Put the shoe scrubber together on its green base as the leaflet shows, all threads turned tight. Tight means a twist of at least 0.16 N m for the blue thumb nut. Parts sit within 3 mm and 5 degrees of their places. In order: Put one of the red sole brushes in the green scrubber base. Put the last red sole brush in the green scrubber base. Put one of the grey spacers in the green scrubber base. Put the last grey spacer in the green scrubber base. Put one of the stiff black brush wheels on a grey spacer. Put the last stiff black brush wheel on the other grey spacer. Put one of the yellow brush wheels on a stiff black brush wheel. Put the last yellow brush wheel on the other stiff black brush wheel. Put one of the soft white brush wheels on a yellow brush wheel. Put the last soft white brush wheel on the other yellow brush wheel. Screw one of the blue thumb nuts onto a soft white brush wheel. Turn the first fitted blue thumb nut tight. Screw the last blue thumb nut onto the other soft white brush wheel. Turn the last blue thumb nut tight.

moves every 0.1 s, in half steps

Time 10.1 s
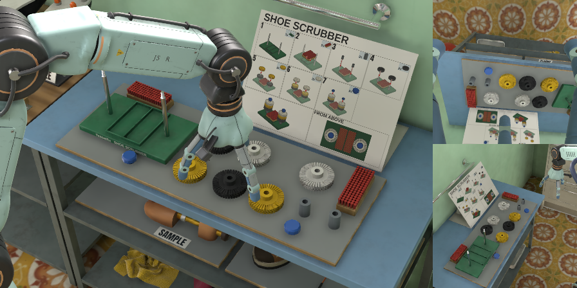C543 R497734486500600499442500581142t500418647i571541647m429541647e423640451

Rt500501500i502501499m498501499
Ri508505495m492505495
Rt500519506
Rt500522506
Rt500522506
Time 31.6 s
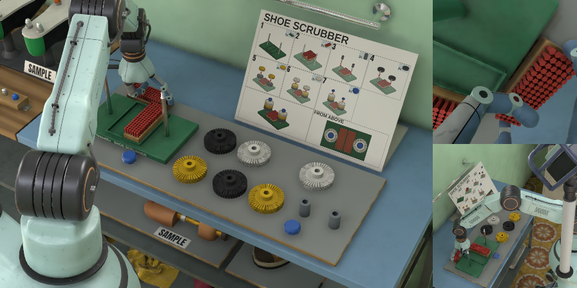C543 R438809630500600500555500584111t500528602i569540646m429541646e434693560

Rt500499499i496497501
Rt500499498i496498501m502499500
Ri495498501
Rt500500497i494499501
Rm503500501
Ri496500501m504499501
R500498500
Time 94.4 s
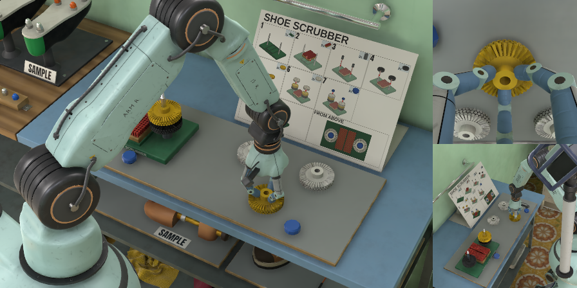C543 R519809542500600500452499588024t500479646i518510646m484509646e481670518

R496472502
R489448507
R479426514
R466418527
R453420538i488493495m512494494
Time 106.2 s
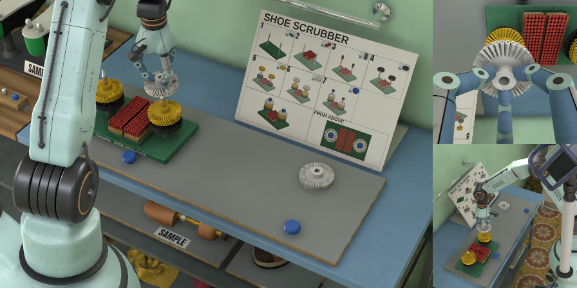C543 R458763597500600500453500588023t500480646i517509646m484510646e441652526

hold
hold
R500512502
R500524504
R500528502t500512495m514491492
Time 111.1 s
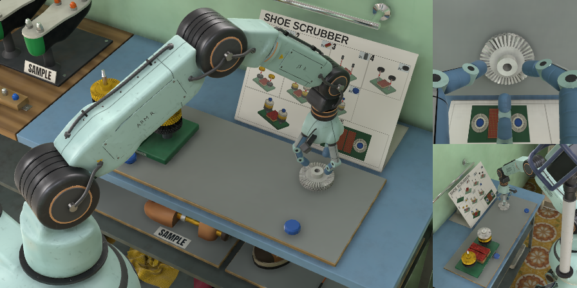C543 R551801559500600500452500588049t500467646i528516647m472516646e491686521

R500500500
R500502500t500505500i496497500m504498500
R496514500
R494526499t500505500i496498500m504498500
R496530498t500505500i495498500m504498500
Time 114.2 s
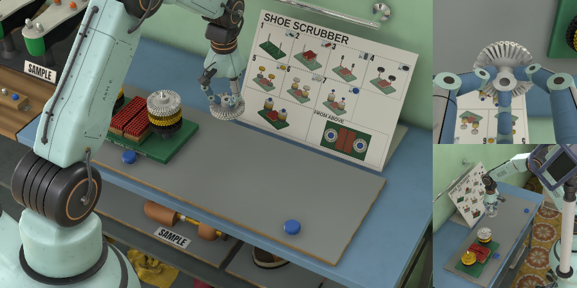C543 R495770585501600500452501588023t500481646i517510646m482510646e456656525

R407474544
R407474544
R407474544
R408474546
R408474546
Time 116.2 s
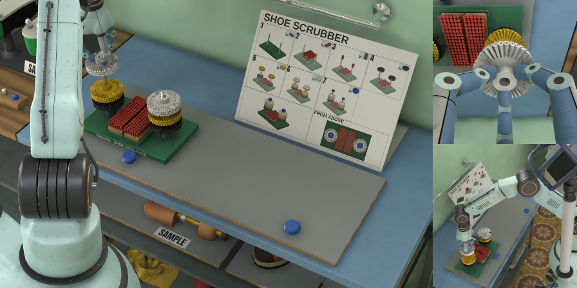C543 R419764621500600500453500588023t500481646i517510646m483510646e425664542

R500512500
R500524500
R500528502
R500528500
R500528500
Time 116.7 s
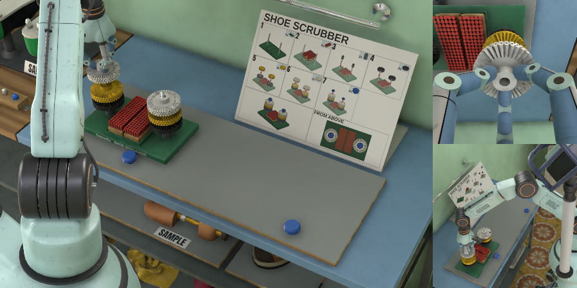C543 R419771622500600500453500588023t500481646i517510646m483510646e425666544

R500526500
R500528500
R500528500
R500524500
R500518500
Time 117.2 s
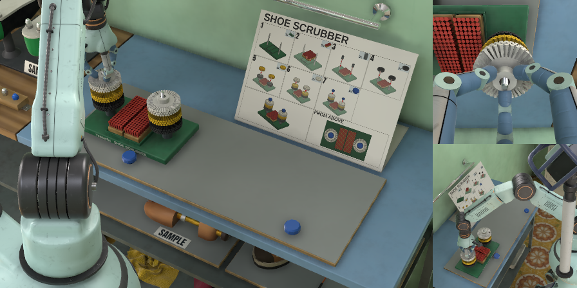C543 R419778621500600500453500588023t500481646i517509646m483510646e425669547

R500510500
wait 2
Rt500506498i492495497m507495497
R500498500t500501500i499500500m501500500
R500488500t500498500i502501500m498501500
R502474500t500496500i503502500m497502500
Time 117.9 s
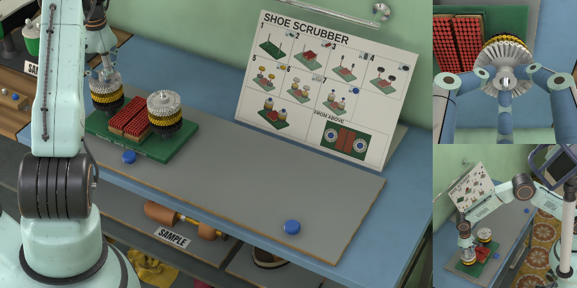C543 R419777621500600500453500588026t500480647i519511647m481511646e425669547

R509452491t500489500i509505500m491505500
R520436480t500484500i513507500m487507500
R541442460500498500500t500488500i510506500m490505500
R559458445500496500500m494503500
R571476436500494500500
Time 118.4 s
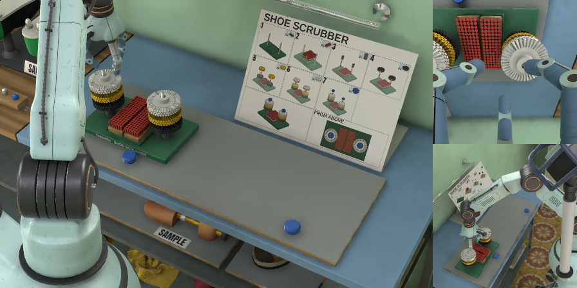C543 R427764614500600500451500587055t500464647i531517647m470517646e429658536

R576492431500490500500
R576506429498488500500
R574512431498486498500
R576516431500484498500
R574520431500482500500
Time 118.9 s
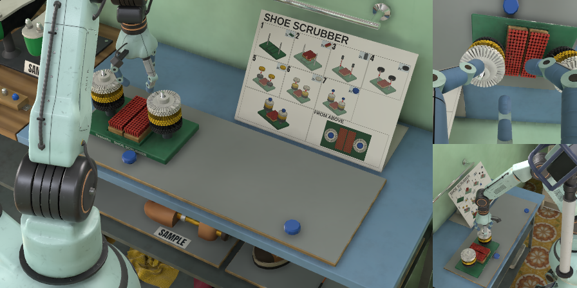C543 R448765595500600501441499581056t500464647i531518647m469518646e437650524

R574522429498482500500
R574522431498482498500
R575522433500482498500
R575522433500482498500
R574524431498482498500
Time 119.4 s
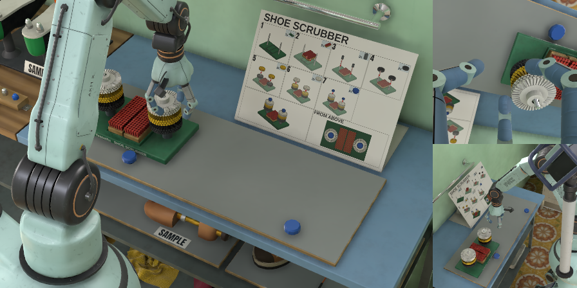C543 R469771575499600501428499569056t500464647i531518647m469518646e445647516

R574524431498480498500
R574522431500480498500
R574522431500482498500
R574522431500482498500
R576522431498482498500
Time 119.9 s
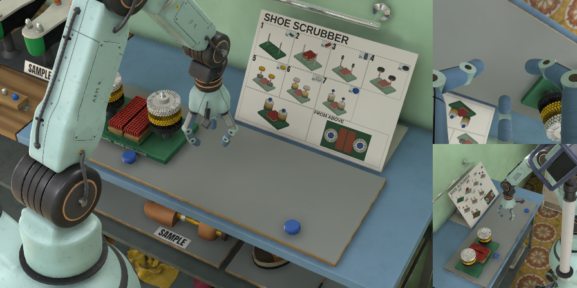C543 R490777556499600501416499555056t500464647i531518647m469518646e454648511

R574522431498482498500
R575522433500480498500
R576522431500480498500
R574524431498482498500
R575528433498484498500
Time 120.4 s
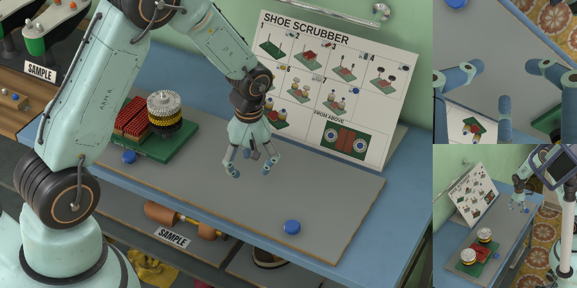C543 R511784537499600500408499539056t500464647i531518647m469518646e466651507

R573534435500486498500
R571542438500488498500
R565550440498492498500
R552560451498494498500
R537562469
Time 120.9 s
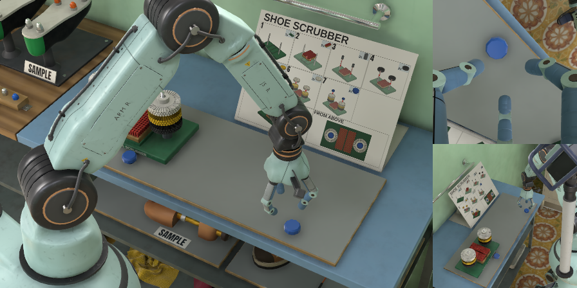C543 R529797521499600500404499529056t500464647i531518647m469518646e482662504

R521550482
R507532493
R502516498
hold
hold
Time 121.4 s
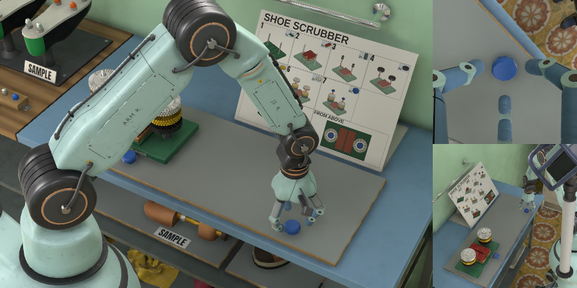C543 R532805518500600500404500529056t500464647i531518647m469518646e487667504

hold
R500512502t500505500i496498500m504498500
R502524502
R502528500t500505500i496498500
R500526500t500505500i496497500m504498500
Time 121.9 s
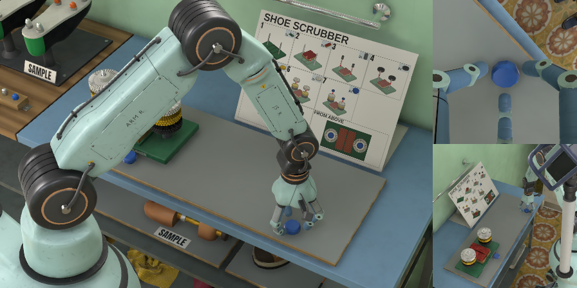C543 R532809518500600500404500529047t500469647i527516647m472516646e489670505

R500520500t500505500i496497500
R500512500t500505500i496497500m504498500
R500504500t500505500i495498500m503498500
Rt500505500i495498500m503498500
Rt500505500i495498500m503498500
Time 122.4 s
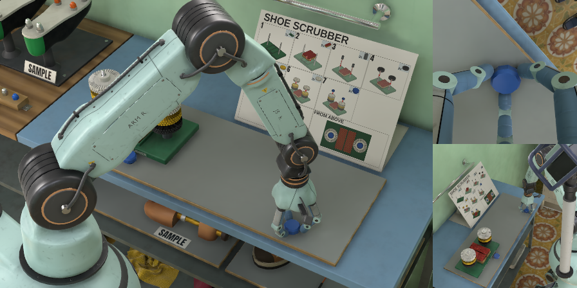C543 R532812518500600500404500529035t500476647i522513647m477514646e491672506

Rt500500499i500499500m504498500
Rt500503499i496497498m503498499
Rt500506497i492495496m507496497
Ri491495496
R500488500
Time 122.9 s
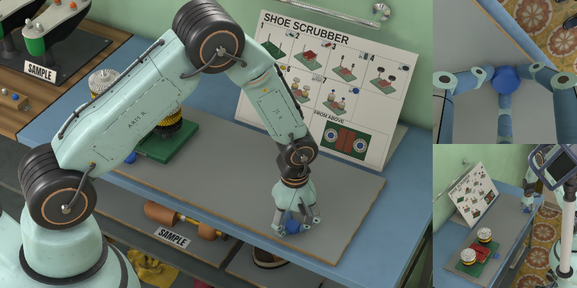C543 R532812518500600500404500529032t500477646i521512646m478513646e491672506

R498472502500498500500
R491448507
R485430515500496500500
R474418526500492500500
R465414537500486500500t500506498m507496497
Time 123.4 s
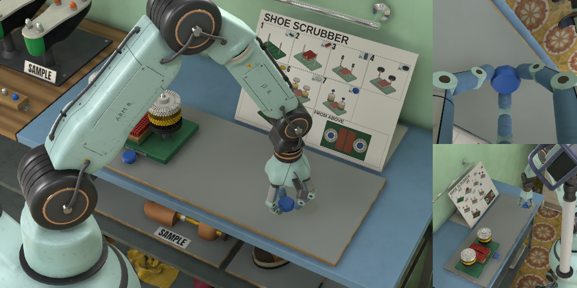C543 R528794523501600500403501524032t500477646i521512646m478513646e481661504

R458420546500478502500
R450428552500472502500t500507498i491494496m508495497
R449438555500468500500i489494495m509495496
R448448553500466500500t500508497m510494496
R449454555500466502500t500507497i491495496m508496496
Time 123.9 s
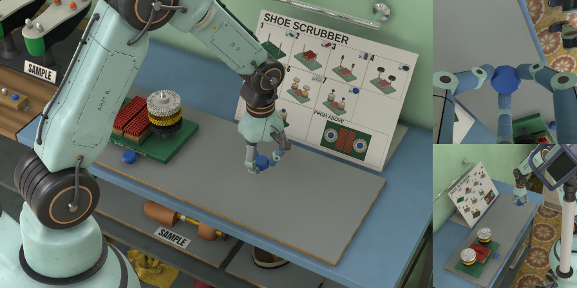C543 R514776537501600500400501496032t500478646i521512646m478512646e464649505

R449458557500466502500i490494496m509495496
R447462559500464502500i491494497m508496497
R445464559500464502500t500505498i492495497m507496497
R445466559500466500500t500506498i491494496m508496497
R445468559500466500500t500505498i492495496m507496497
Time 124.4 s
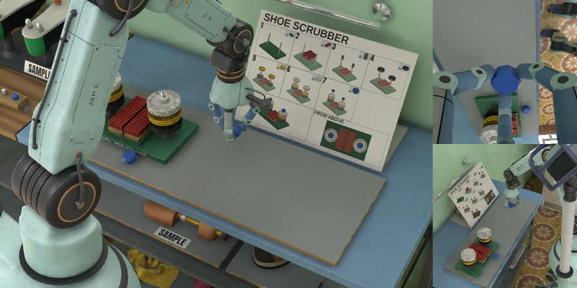C543 R499766553501600499407501463032t500477646i521512646m478513646e454645506

R443468561502466502500i492495497m506496498
R443470561502466502500m507496498
R443472559500466502500i492496497m506497498
R443472561500466502500t500506498m507496497
R443472561500466500500i491495496m508496497
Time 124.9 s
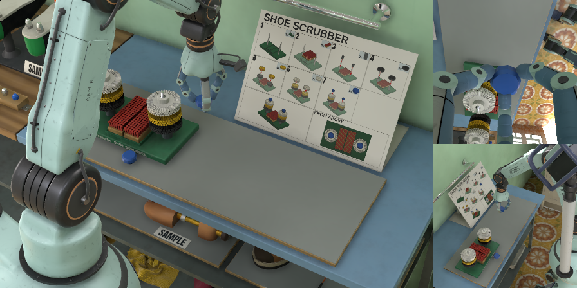C543 R483757570500600500424500435032t500477646i521512646m478513646e447644508

R443472561502466500500t500505498i492495497m507497497
R441474563502466502500
R436476568500468502500t500506498m507496497
R434484572500472500500t500505498
R434498572500478500500
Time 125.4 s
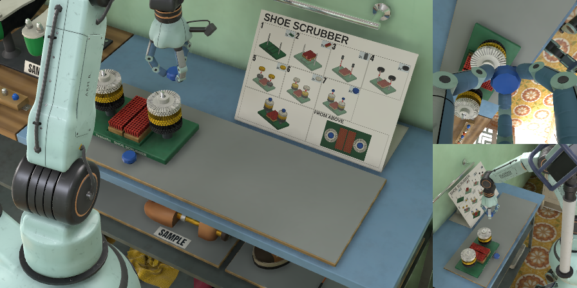C543 R466751589501600500446500416032t500477646i521512646m478513646e442645515

R445518561500486502500
R460536544502492502500
R478538524502496502500i492496497m506497498
R491530509
R498516502
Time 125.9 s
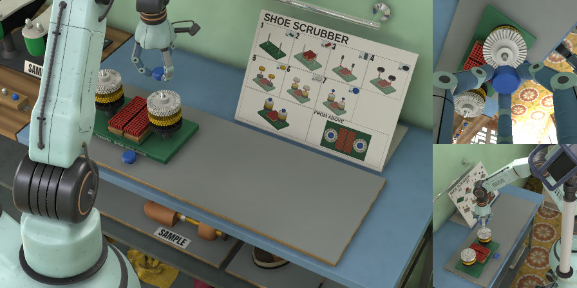C543 R458760597500600500451500413032t500477646i521512646m478513646e440650524

hold
hold
R504518500
R506538501
R504540504
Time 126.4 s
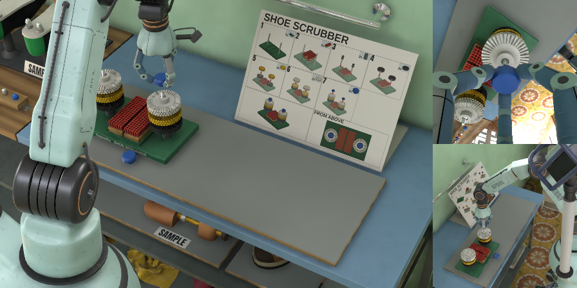C543 R458765598500600500451500413032t500477646i521512646m478513646e441652526

R500532502
R500524500
R500518498
R500514498
R500512500
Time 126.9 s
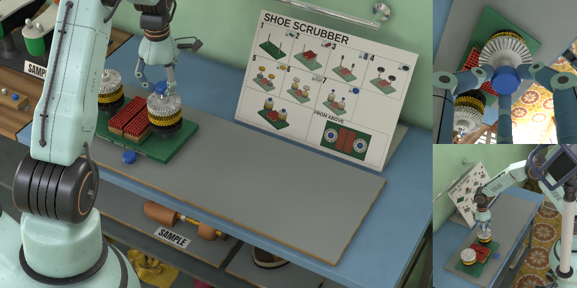C543 R459770598500600500451500413032t500477646i521512646m478513646e442654529

Rt500506498i492495496m507497497
Ri491494496m508496497
Rt500507498i490494496m509496497
Ri489494496m510495497
Rt500508497
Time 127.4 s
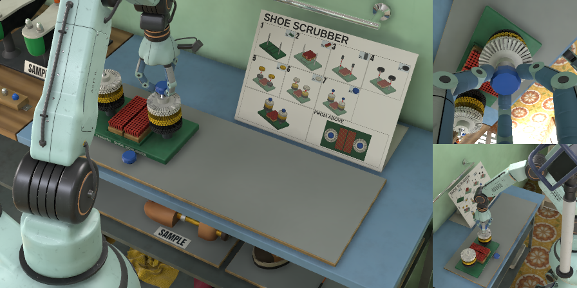C543 R459771598500600500451500413031t500477646i521512646m479512645e442654529

R498498500
R498490500
R500490498
R500496498t500505499i492495497m506497498
R498502498
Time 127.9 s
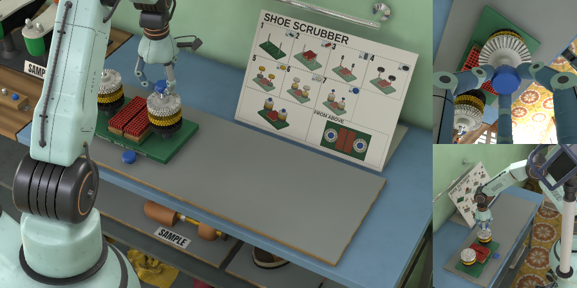C543 R458769597500600500451500413032t500477646i521512646m478513646e442654528

R498506500
R500508500t500505498
R500510500
R500508500
hold
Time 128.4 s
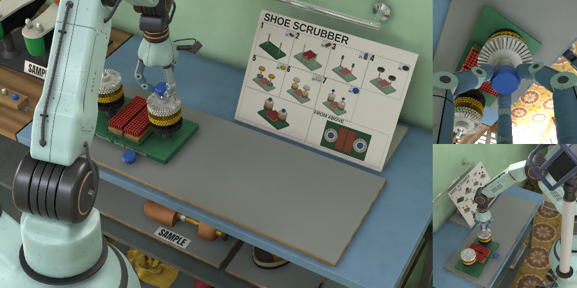C543 R458771597500600500451500413032t500477647i521512646m478512646e442655529

hold
hold
R502504500t500508497i489494496m510496496
R502510500t500509496i489494495
Rm511495495
Rt500509496i488493494m512495495
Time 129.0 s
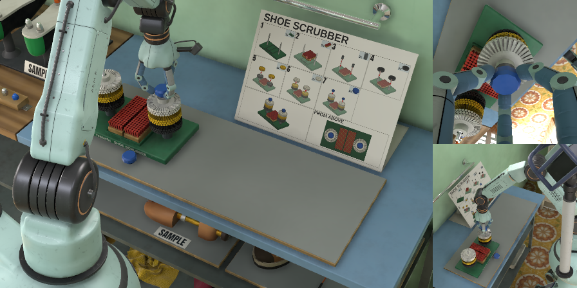C543 R458773597500600500451500413031t500478646i520512646m478512646e442655530

R500502498500512500500t500510496i487492494m514493494
R500502498500532500500t500511495i486491493m516492493
R502500498498566500500t500512495i485490492
R502500498498598500500i485491493
R502502498500612500500
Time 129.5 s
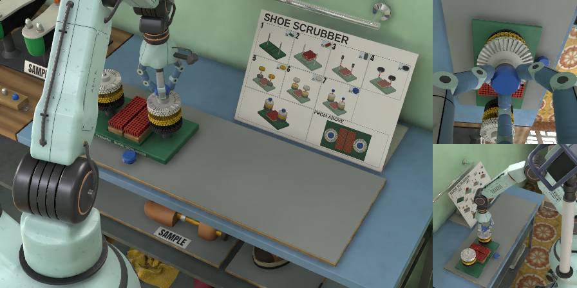C543 R458773597500600500417500444031t500478646i520512646m478512646e442655530

R500500498500616502500
R500500498500616502500
R500502498500612502500
R500500498500614502500
R500500498498616502500
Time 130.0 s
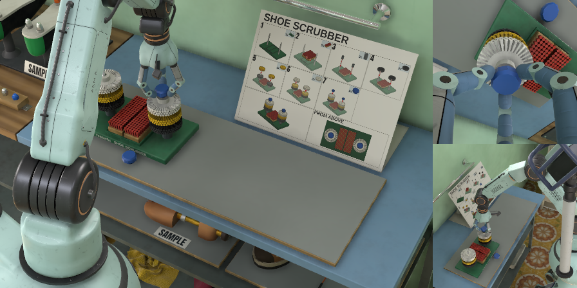C543 R458773597500600500418500557031t500478646i520512646m479513646e442655530

R500502498498612500500
R500502500500612500500
R500500500500614500500
R500500500500614502500
R500502500500614502500
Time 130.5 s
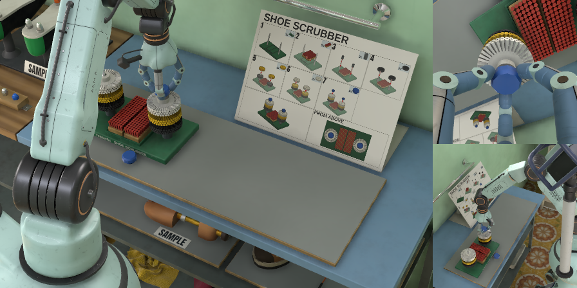C543 R458773597500600500511500599031t500478646i521512646m479513646e442655530

R500500500500614500500
R500500500500614500500
R500502502500614500500
R500500502500614500500
R500500502500614502500i482492492
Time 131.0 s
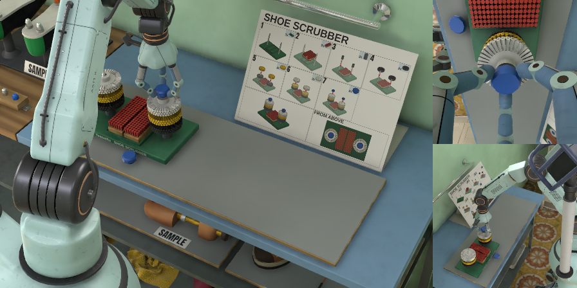C543 R458773597500600500593500536031t500478646i521511646m480513646e442655530

R502502502500614502500
R502502502500614500500
R502500500500614500500
R502500500500614500500
R502502500500614500500
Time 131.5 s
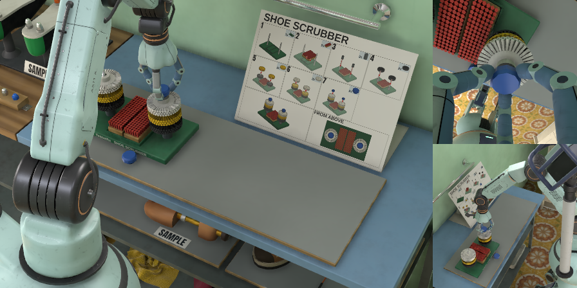C543 R458773597500600500575500434031t500478646i521511646m479512646e442655530

R504502500500612502500
R504500500500614502500
R502500500498606500500
R502500498498566500500
R502500498500522500500
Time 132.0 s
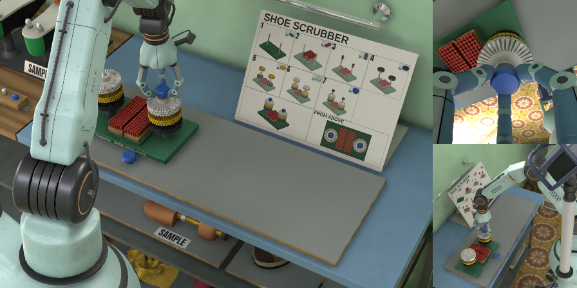C543 R458773597500600500502500400031t500478646i520511646m479512646e442655530

R502500498500504500500
hold
Rt500509497i488494495m511494495
R502500498500498500500t500503499i496498499m504498499
R502500498500496500500t500499500i501501500m499501500
R502502498500492500500t500497500i503502500m498502500
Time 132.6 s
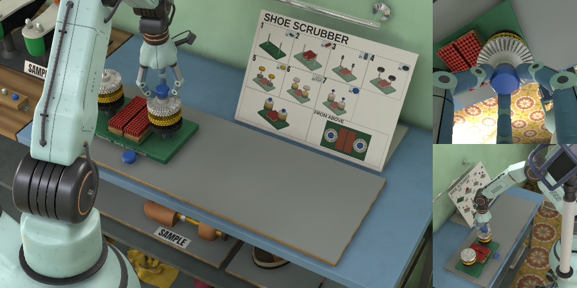C543 R458773597500600500503500400034t500476647i521512647m477512646e442655530

R502502500500480500500t500497500i503502500m498502500
R500500500500444500500
R500498500500406500500
R500498498500388498500t500499500i501501500
R500500500500386498500t500499500
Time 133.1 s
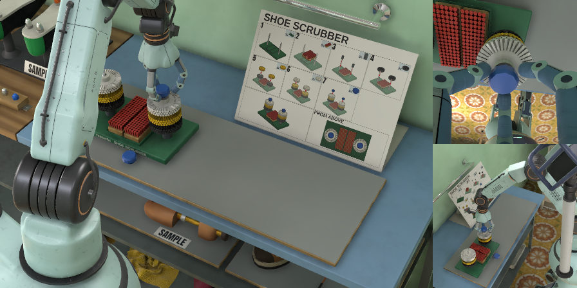C543 R458773597500600500561500421039t500473647i524514647m476514646e442655530

R500500500500388500500t500499500
R500500500500388500500
R500500500500386498500
R500500500500386498500
R500498500500386500500
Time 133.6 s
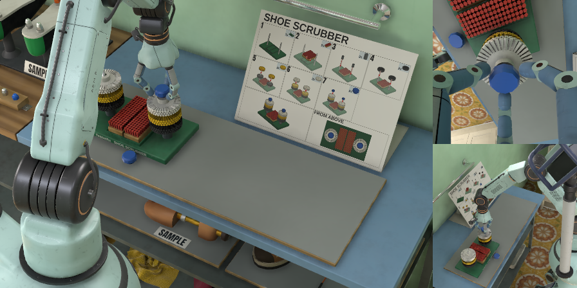C543 R458773597500600500596500527040t500472647i524514647m476514646e442655530

R500498500500386500500
R500500500500388500500i501500500
R500500500500388500500
R500500500500386500500
R500500500500386498500
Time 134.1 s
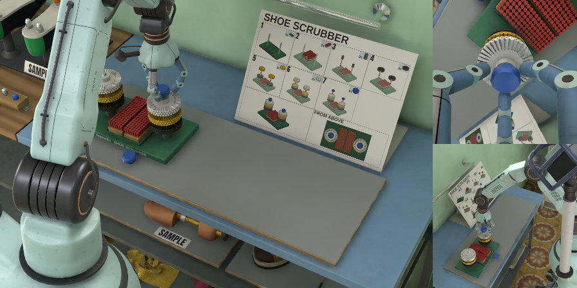C543 R458773597500600500521500598041t500472647i525514647m476514646e442655530

R500500500502388498500
R500500500500388500500
R500500500500386500500
R500500500500388498500
R500500500500386498500
